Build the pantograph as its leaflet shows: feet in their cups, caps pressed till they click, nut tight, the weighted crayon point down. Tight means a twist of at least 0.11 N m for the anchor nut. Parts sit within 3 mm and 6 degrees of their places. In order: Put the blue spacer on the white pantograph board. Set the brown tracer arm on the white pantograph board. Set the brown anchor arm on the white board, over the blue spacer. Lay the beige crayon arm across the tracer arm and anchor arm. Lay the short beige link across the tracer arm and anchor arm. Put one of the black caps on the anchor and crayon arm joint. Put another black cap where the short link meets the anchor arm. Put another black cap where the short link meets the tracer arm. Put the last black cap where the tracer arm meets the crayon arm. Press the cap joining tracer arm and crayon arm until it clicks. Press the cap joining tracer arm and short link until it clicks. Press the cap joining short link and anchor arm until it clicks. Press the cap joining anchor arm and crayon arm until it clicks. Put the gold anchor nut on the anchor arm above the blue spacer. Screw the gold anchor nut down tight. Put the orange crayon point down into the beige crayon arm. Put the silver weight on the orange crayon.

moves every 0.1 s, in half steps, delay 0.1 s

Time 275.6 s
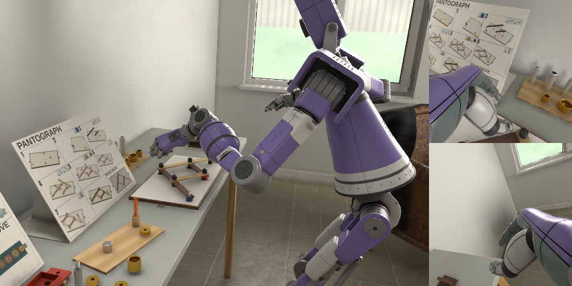C518 R566608722419558512515500599019t515523624i515571626m507544574r490540566e673574671 L455624589469580551586500551027t515482625i515424625m506456574r490460566e529611516

L502482392482494489500e498472431
L502486392481496487500e500470430
L502492392481496487500e505468431
L502494392481496487500e507464432
L503496394481494487500e510462436
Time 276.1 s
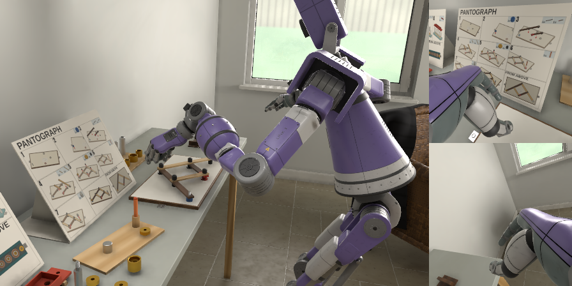C518 R566608722419558512515500599019t515523624i515571626m507544574r490540566e673574671 L456620561476590536584500555027t515482624i515424625m506456574r490460566e530603498

L502496392481494487500
L503496394483496487500
L501496392483496487500
L501500394481494487500
L502506392481494487500
